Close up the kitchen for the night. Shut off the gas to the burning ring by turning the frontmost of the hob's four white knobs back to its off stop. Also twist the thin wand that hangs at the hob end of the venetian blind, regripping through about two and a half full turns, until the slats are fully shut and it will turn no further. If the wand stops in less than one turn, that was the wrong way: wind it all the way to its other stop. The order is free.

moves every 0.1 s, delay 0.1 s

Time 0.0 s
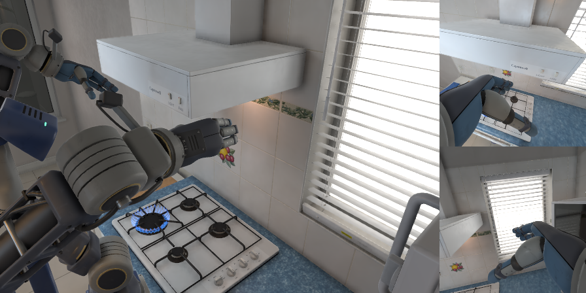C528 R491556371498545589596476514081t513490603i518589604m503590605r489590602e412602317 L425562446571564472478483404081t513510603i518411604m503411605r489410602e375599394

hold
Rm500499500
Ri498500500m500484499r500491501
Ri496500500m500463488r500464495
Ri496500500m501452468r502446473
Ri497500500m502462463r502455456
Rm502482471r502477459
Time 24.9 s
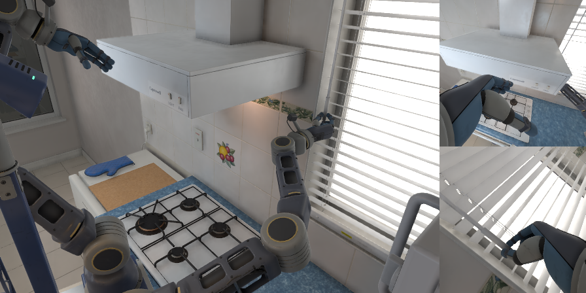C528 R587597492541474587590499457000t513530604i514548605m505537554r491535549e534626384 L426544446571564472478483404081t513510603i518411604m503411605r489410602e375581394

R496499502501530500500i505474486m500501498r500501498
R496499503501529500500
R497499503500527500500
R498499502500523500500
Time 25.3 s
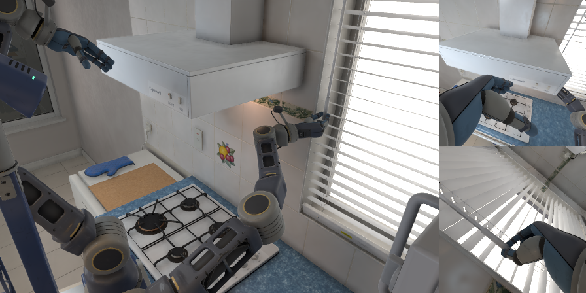C528 R587597492573474563565500424001t513530604i514548605m505538553r491536547e521626405 L425544446571564472478483404081t513510603i518411604m503411605r489410602e375581394

R499499501500516500500
R500498501500511500500
R501499501500509500500
R500499500500507500500
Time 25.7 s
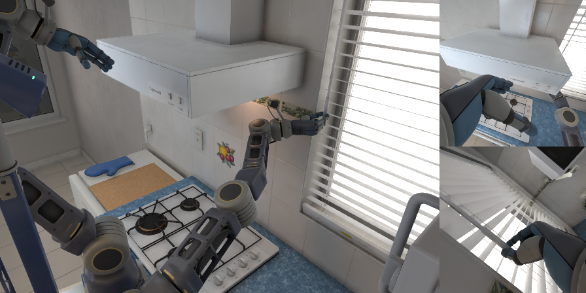C528 R587597493584474548549500413001t513530604i513549605m505538553r491536547e506631421 L425544446571564472478483404081t513510603i518411604m503411605r489410602e375581394

R499499498
Re489503507
hold
hold
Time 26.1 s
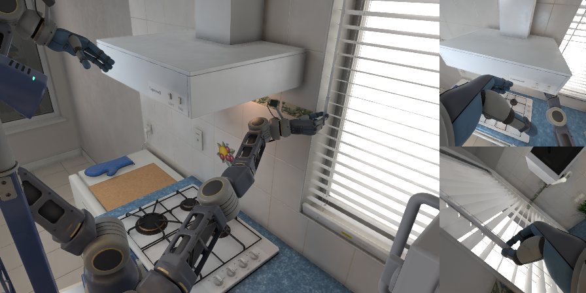C528 R586597493585474545547500412000t513531604i513549605m505538553r491536547e498633426 L425544446571565472478483404081t513510603i518411604m503411605r489410602e375581394

hold
R500499499499497502500t502516494i503484493
R500498498498495503500t500502500i500498500
R500498497498492503500t500498500i500502500
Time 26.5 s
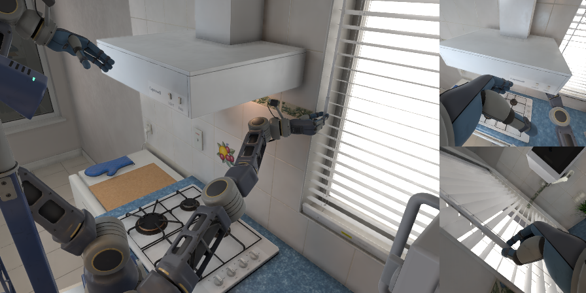C528 R586597492584477548550500413001t513530604i514550605m505538553r491536547e507629419 L426544446571564472478483404081t513510603i518411604m503411605r489410602e375581394

R500498498498487503500t500496500i499504500
R501498497498482503500t500494499i499505499m500500502r500499502
R501498496498479503500t500493500i499505499m500499504r500499504
R502498496498476502500t499496500i499503500m500497505r500498505
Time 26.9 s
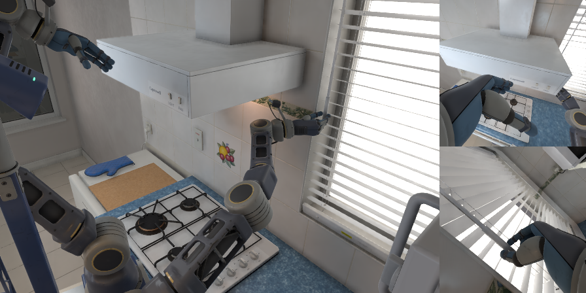C528 R587597492571482568569500428009t513524604i513555605m505538554r491535548e521621402 L426544446571564472478483404081t513510603i518411604m503411605r489410602e375581394

R502498496498472502500m500500504r500498505
R503498495498470501500m500500502r500499504e528496449
R503499496500470500500m500500502r500500503
R503499497501470499500m500500502r500500502
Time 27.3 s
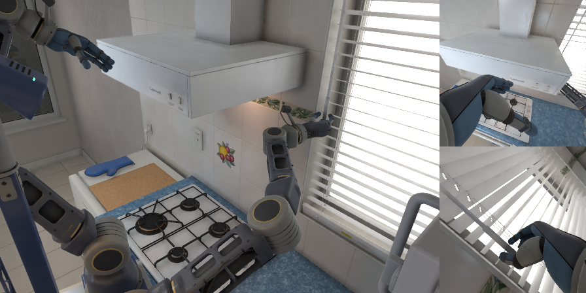C528 R587597492537484592593500463011t512523604i512557605m506537558r491534554e532619381 L426544446571564472478483404081t513510603i518411604m503411605r489410602e375581394

R503499498502469499500
R504499498504470500500m500500502r500500501
R504499499505471500500
R503499499505474500500m500500502
